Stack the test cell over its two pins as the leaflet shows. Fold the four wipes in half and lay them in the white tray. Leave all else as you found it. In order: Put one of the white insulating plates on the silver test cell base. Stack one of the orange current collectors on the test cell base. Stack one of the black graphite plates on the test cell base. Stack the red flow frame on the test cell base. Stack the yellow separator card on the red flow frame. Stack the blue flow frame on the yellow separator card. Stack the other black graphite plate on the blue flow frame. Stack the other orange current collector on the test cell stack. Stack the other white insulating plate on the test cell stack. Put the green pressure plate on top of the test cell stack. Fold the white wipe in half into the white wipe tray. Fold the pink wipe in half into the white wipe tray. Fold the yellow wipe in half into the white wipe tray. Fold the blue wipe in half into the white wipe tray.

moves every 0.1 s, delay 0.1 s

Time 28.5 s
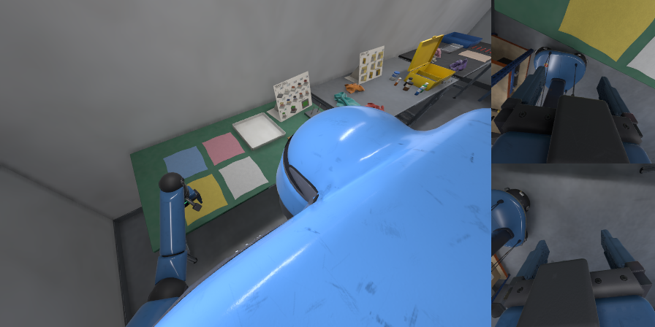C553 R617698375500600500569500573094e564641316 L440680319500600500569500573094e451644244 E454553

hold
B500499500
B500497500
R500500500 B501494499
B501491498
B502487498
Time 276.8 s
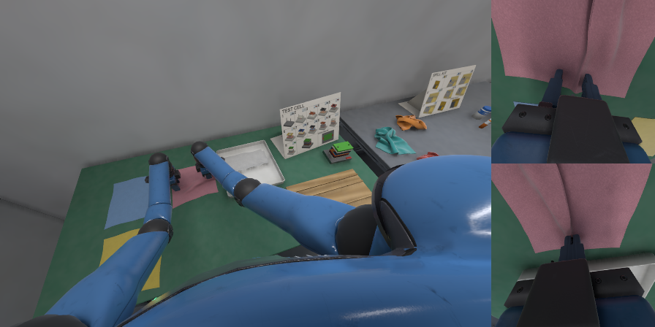C554 R451697367500600500469500595002e505625310 L408702354500600500531500405037e432637279 E483554

L501504500
L500504500
L500503500
R500500500
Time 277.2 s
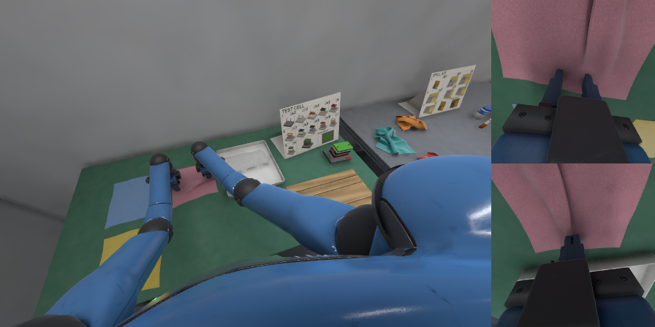C554 R451697367500600500469500595002e505625310 L408703355500600500531500405036e432637279 E483554

hold
hold
L500503500500500500496
L499503501500500500491
L499503502
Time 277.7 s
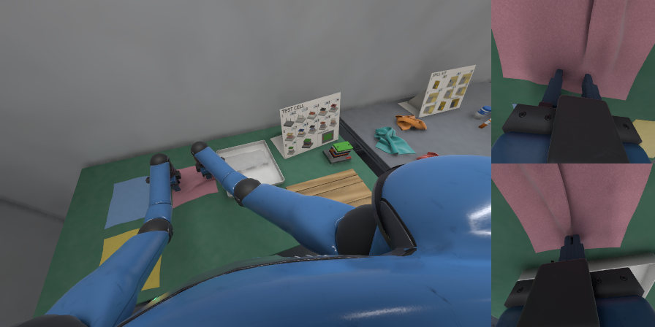C554 R451697367500600500469500595002e505625310 L408703355500600500531500405035e432637279 E483554

hold
L499503502
L499503502500500499496
L499503502
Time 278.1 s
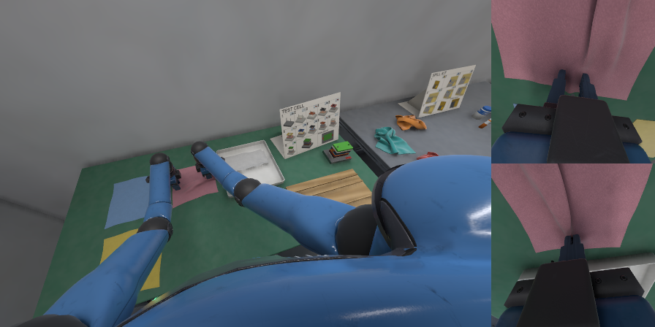C554 R451697367500600500469500595002e505625311 L408703356500600500531500405024e432636280 E483554

L499503502500500500497
hold
L499503502500500500497
hold
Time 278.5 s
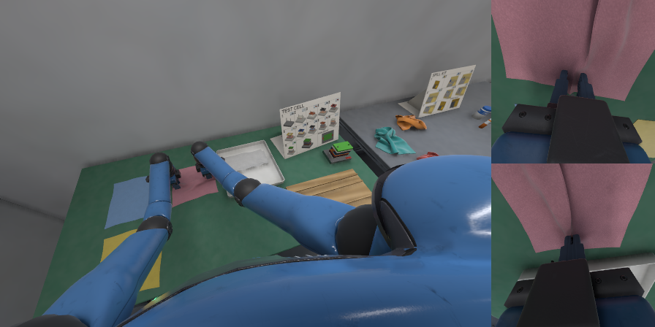C554 R451697367500600500469500595002e505625310 L407703356500600500531500405018e431636281 E483554

L499503502501500500497
hold
L499503502500500500497
L499503503
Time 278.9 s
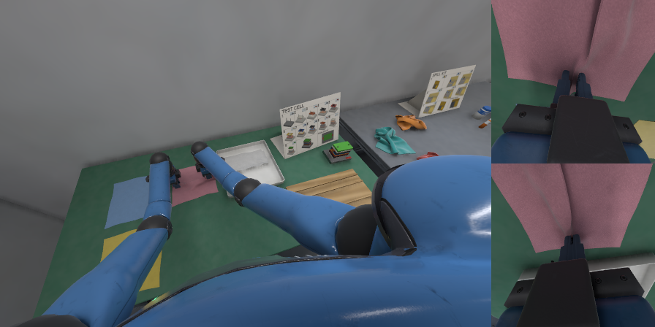C554 R451697367500600500469500595002e505625310 L407703357500600500531500405013e431635281 E483554

L499503503500500500497
hold
L499503502
L499503502501500500495
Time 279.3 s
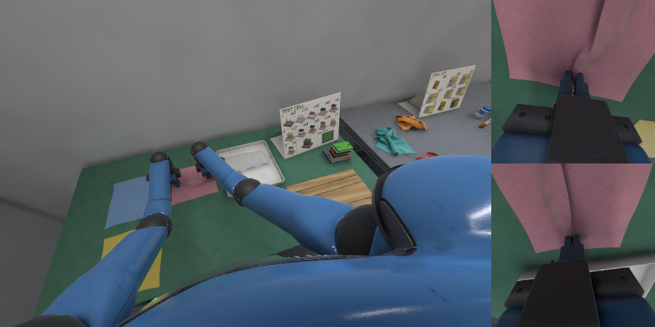C554 R451697367500600500469500595002e505625310 L407703358500600500531500405008e431634282 E483554

hold
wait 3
L500503500500500499490
hold
hold
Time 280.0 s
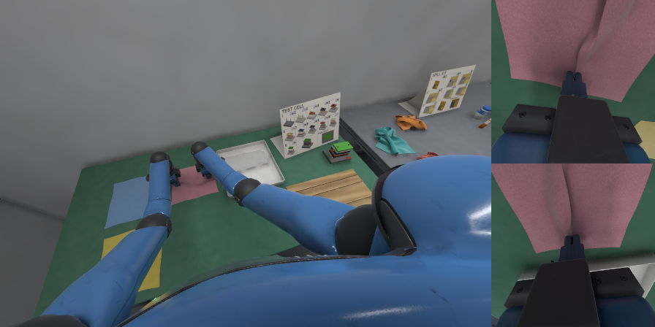C554 R451697367500600500469500595002e505625310 L407703358500600500531500405002e431634282 E483554

hold
R500499501 L500502500
R500498501 L500500500
R500495502 L500496499
R500492503501500500500 L500490497
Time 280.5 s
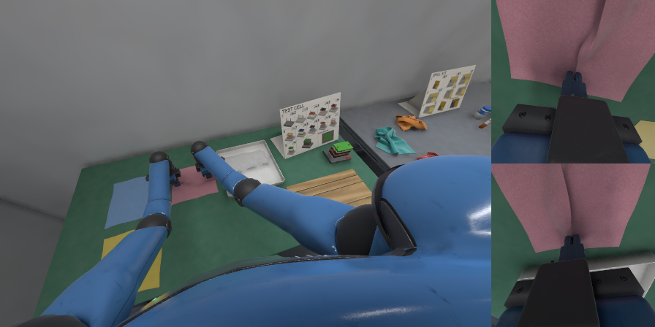C554 R451696367500600500469500595002e505625310 L407703358500600500531500405002e431634282 E483554

R500488503 L500486496
R501484502503500501500 L501485496
R502481502505500501500 L501484496
R502479500506500501500 L501483496500500501500
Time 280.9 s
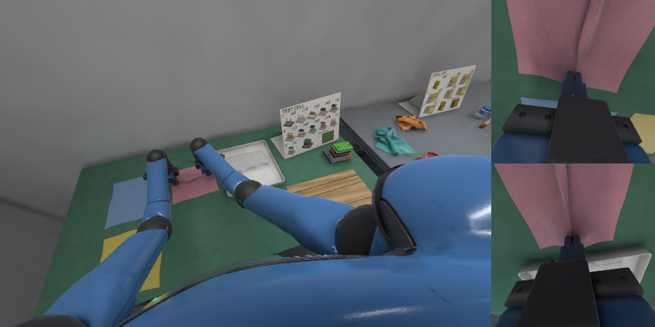C554 R451691369499600503469497595002e506626309 L407697356501600501531500405002e431636280 E483554

R502477499507500502500 L501482497501500501500
R504476499508500503500 L501480497504500501500
R506475500509500502500 L502477497506500502500
R508474500509500502500 L502475497507500503500
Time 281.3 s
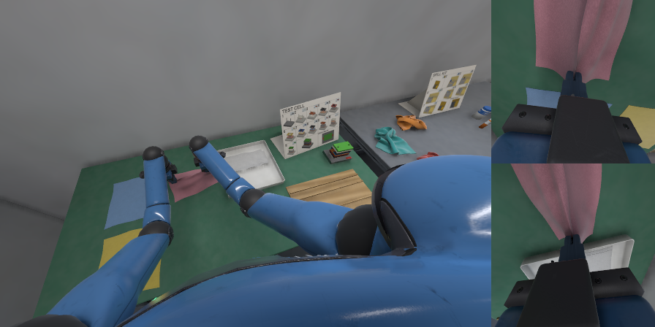C554 R452680368495599514469485594002e510632304 L408689355499600505531505405002e433638277 E483554

R511473500509500502500 L503474498509500503500
R514474502509500502500 L505473499509500503500
R518475504509501502500 L506472500509500504500
R524478506508501501500 L509471500510499505500
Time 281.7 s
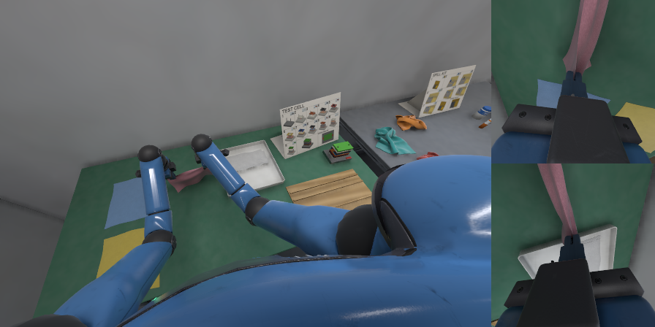C554 R456669369490596527470471591002e514638299 L411676355496598518530519407002e435642271 E483554

R529483508507501501500 L511472500510499505500
R534487510507501500500 L515475502509499504500
R539489512506502499500 L519480504507499504500
R542493513505502498500 L524485506506499505500
